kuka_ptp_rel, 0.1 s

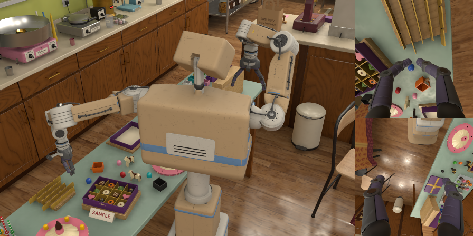R joints 138 7 -113 81 -84 49 67, 385 -139 443, 0 0 -100, 0 100 0, 126, tips 0 -74 146, 0 74 147. L joints 88 136 -116 96 -65 0 -69, -58 621 103, -2 -5 -100, 49 87 -6, 9, tips 0 13 146, 0 -12 147. Torso joints 646. Base. Camera -1256 -324 1298, 80 26 -54, 30 -95 -3

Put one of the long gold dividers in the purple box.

R: PTP_REL {A1 -0.03, A2 -0.04, A3 -0.04, A4 -0.06, A5 0.01, A6 0.01, A7 -0.03}
L: PTP_REL {A1 0.25, A2 0.77, A3 -1.00, A4 -5.33, A5 0.48, A6 2.29, A7 -1.20}
L: GRIP(8.8)
